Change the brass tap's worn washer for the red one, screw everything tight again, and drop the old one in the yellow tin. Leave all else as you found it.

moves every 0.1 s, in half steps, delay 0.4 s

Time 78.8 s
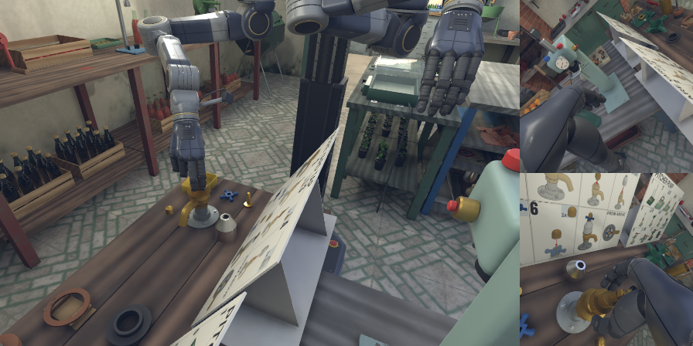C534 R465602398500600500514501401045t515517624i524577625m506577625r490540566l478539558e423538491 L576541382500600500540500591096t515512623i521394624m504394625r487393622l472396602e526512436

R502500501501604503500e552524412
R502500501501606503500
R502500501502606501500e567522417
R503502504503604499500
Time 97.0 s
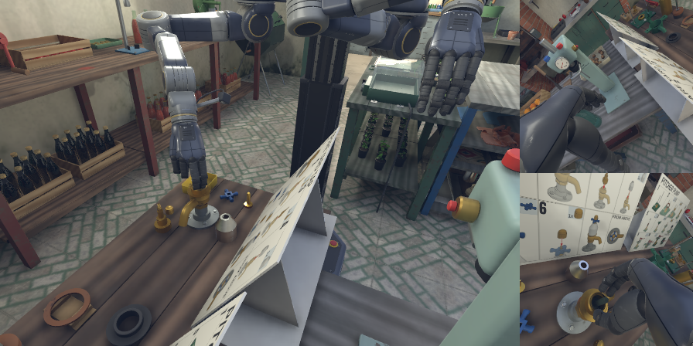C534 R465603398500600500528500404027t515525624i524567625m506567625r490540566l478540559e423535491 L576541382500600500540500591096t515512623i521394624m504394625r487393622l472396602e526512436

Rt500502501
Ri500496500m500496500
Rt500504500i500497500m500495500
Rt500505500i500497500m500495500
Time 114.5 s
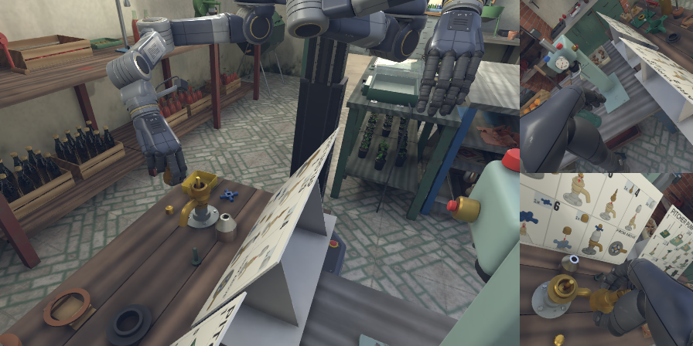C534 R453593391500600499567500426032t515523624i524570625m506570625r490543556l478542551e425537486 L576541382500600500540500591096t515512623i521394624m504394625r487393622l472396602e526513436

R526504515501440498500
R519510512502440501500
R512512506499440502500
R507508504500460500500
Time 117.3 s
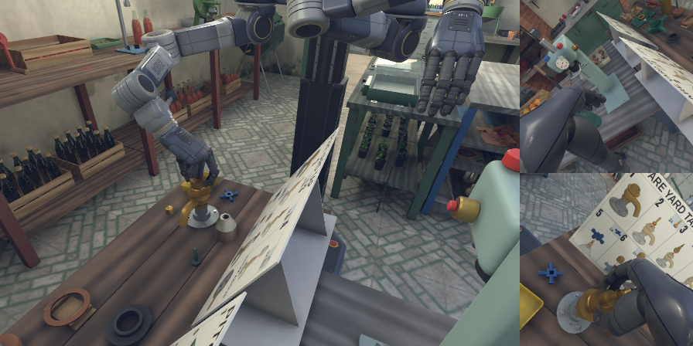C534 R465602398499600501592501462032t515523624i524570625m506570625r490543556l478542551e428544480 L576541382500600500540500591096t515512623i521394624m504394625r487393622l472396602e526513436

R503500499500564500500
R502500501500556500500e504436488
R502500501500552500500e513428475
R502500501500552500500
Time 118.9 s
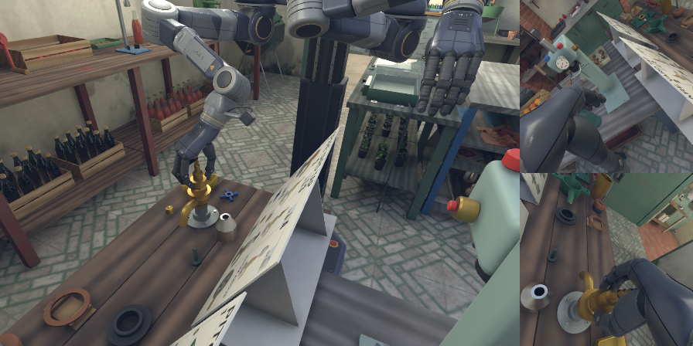C534 R465602398500600499410500456032t514523624i524570625m506570624r490543556l478542551e437528464 L576541382500600500540500591096t515512623i521394624m504394625r487393622l472396602e526513436

R501500503501598498500e552510459
R501500503501564498500
hold
R501500503501504498500t505527492
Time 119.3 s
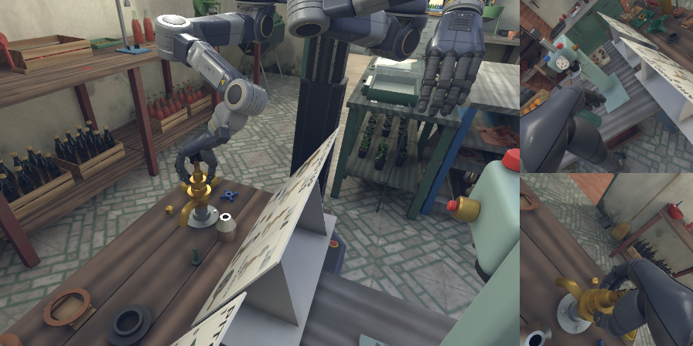C534 R465602397499600500402500521032t514523624i524570625m506570624r490543556l478542551e446533454 L576541382500600500540500591096t515512623i521394624m504394625r487393622l472396602e526513436

hold
R501502503t504522494i498489497m500491497
R501502503500504500500t501509498i499496499m500497499
Rt499499500i500501500m500501500e508492493
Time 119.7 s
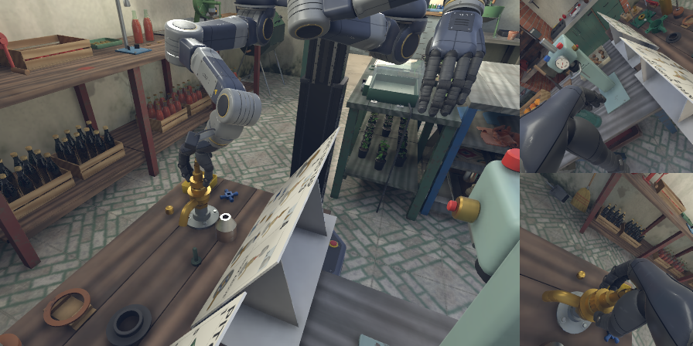C534 R465602397500600500417500556032t514523624i524570625m506570624r490543556l478542551e453535449 L576541382500600500540500591096t515512623i521394624m504394625r487393622l472396602e526514436

R501500503500498500500t499498500i500502500m500502500
R501500503500486500500t499497500i500503500m500503500e497486501
R501500503500452500500t500496500i500504500m500504500
R501498503500420500500t500495500i500504500m500504500r500499502l500500502e468470524
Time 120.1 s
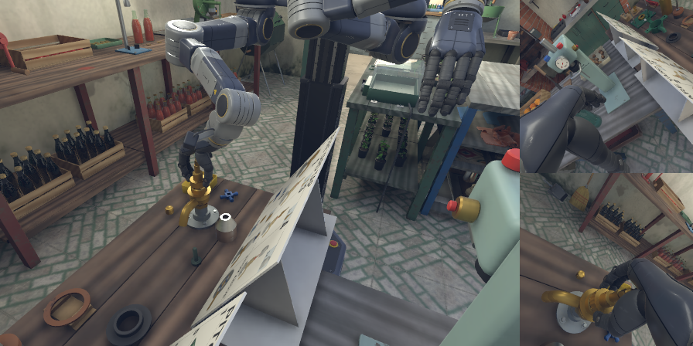C534 R465602398500600500418500557034t515522624i523571625m506571625r490543556l478542551e453534448 L576541382500600500540500591096t515512623i521394624m504394625r487393622l472396602e526514436

R501498503500404500500t501497500i500502500r500498506l500499503
R501498503500400500500r500499505l501497504
R501498503498400499500r500499503l501498505
R502498501499402497500i500501500r500498503l500500503e446476562
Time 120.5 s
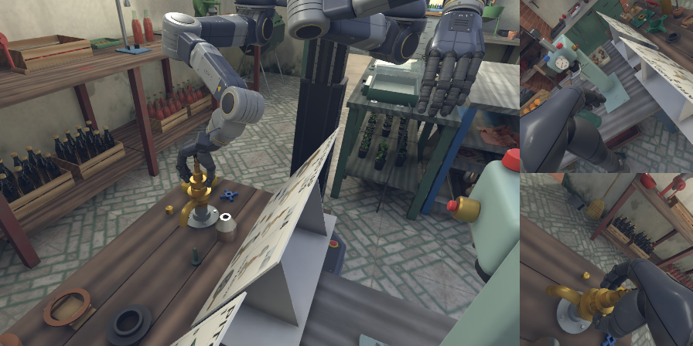C534 R465603397500600500403500526042t514518624i523575625m506575625r490543556l478542551e449529451 L576541382500600500540500591096t515512623i521394624m504394625r487393622l472396602e526514436

R502498501501402498500r500498503l500500503
R501498503498400499500m500501501r500499503e449478578
R501498503498400499500e456478578
R501496503498404499500r500500502l500500501e466480570
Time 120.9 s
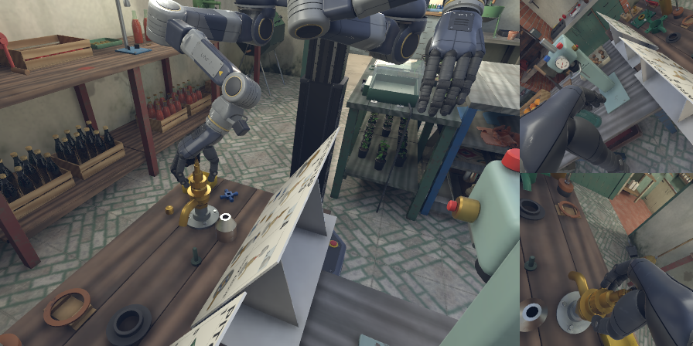C534 R465603398500600500408500460045t515516624i523576625m506576625r490541561l479539556e440525460 L576541382500600500540500591096t515512623i521394624m504394625r487393622l472396602e526514436

R500496500498420499500r500501501l500500501
R500498500499438497500r500501501e492480529
R501498498499446497500
R499498497498448499500
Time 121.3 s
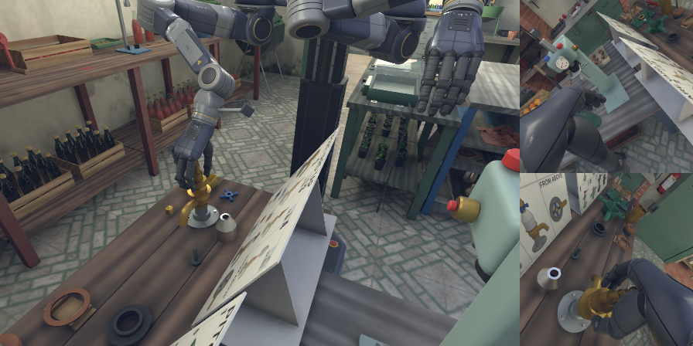C534 R465602398499600501469501405046t515516624i523577625m506577626r490539565l479539559e428518479 L576541382500600500540500591096t515512623i521394624m504394625r487393622l472396602e526514436

R498496499499450502500
R500498500499452502500e480562521
R502498501498452499500e478598525
R502498501498448499500e486610522
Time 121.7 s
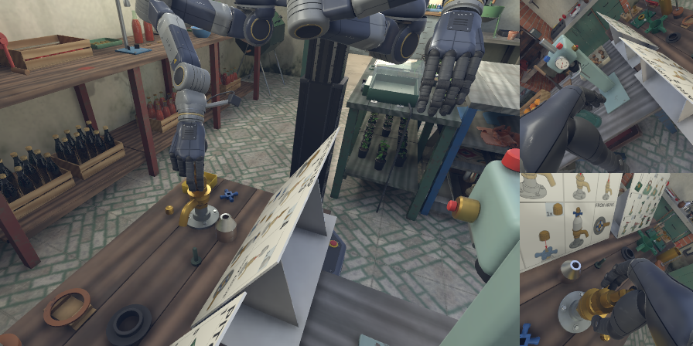C534 R465602398500600501509501400046t515516624i523577625m506577626r490540566l478539559e427515484 L576541382500600500540500591096t515512623i521394624m504394625r487393622l472396602e526514436

R502498501500436500500e502620505
R501500503500426500500
R501500503500416500500
R503498499499406502500
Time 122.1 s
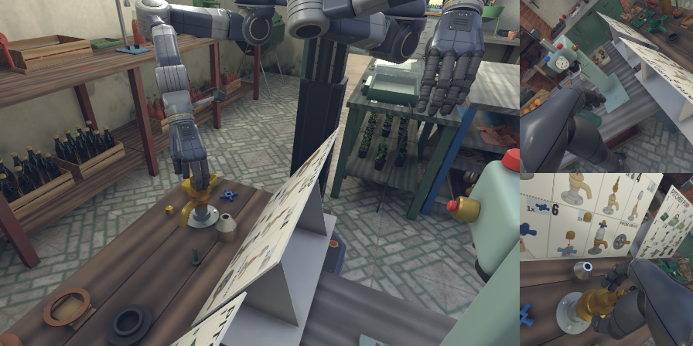C534 R465602398500600500544500410046t515516624i523577625m506577626r490540566l478539559e423526489 L576541382500600500540500591096t515512623i521394624m504394625r487393622l472396602e526514436

R504500500499400502500
R504500502499400502500e552488398
R504498502499422502500
R502496501499462502500
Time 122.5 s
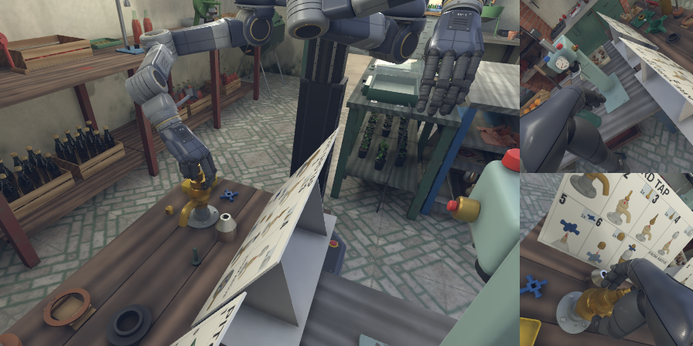C534 R464602398500600500591500458046t515516624i523577625m506577626r490540566l478539559e428547481 L576541382500600500540500591096t515512623i521394624m504394625r487393622l472396602e526514436

hold
hold
hold
Rt500508501i500493501m500491500
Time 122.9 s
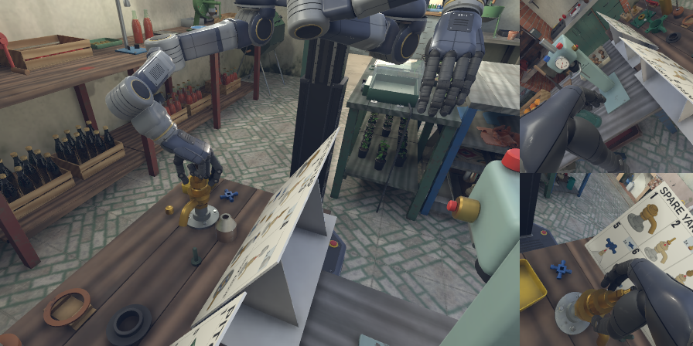C534 R465602397501600500599499511046t515516624i523577625m506577626r490540566l478539559e436545467 L576541382500600500540500591096t515512623i521394624m504394625r487393622l472396602e526514436

Rt500512501i500489501m500489500
Rt500503500i500499500m500498499
Rt501512497i500495498m500495498r500500499l500500499
Rt502523493i499490497m500491496r500500497l501500497
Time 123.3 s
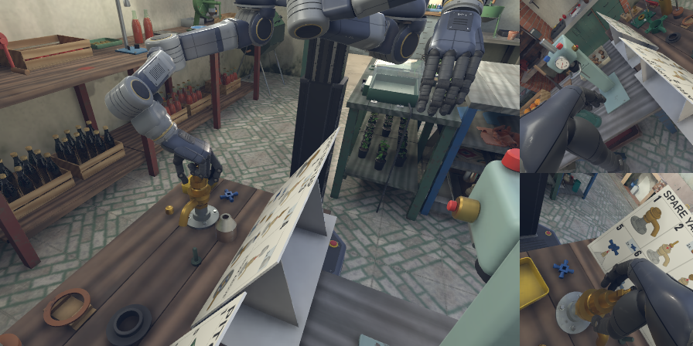C534 R465602398500600500599500511046t515516624i523577625m506577626r490540566l478539559e436545467 L576541382500600500540500591096t515512623i521394624m504394625r487393622l472396602e526514436

Rt503528491i498486497m500487496
R504498502502522501500r500500497
R504498502502564501500t503527491i498485496m500486495r500500497l500500498e465508556
R503498504500592500500l500500498
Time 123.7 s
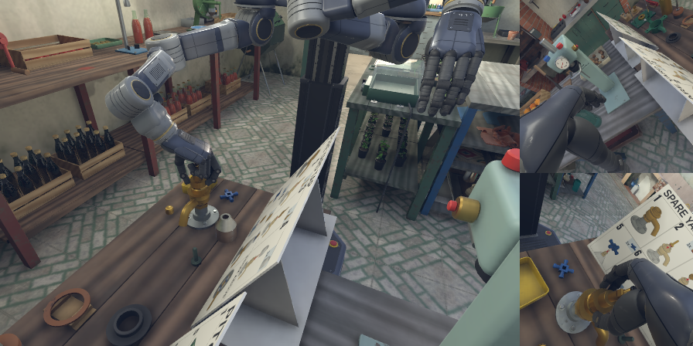C534 R465602397500600500599500511033t515524624i524572625m506571625r490540565l479539558e436545466 L576541382500600500540500591096t515512623i521394624m504394625r487393622l472396602e526514436

R503498504498600499500r500500497l500501498e457504590
R504498502500596500500r499500497l501501498
R504498502500586500500e475464554
R504498502500580500500r500501498l500501498e481438533
